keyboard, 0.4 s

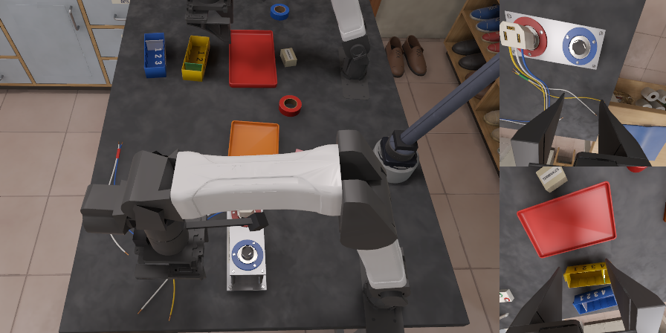R -23 656 834, 3 100 0, -4 0 -100, 75. L -50 656 245, 1 100 4, -1 4 -100, 60. Camera 771, 4 84 55, 100 -4 0

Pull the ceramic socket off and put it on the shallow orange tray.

L> d32 r37 w44 q2 j8
